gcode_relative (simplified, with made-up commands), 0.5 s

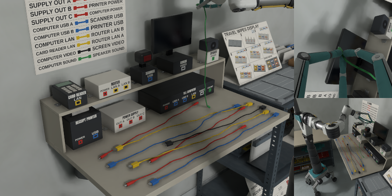R 471 -638 1343, 57 -71 -42, -27 33 -91, 2, tips 0 -9 200, 6 3 200, -6 3 200. Base. Camera 107 860 1621, 35 -84 -42, -93 -38 -1

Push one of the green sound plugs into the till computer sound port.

G91 G1 X28.6 Y63.6 Z-65.2 A-1.5 B-1.1 C2.0 S0.0
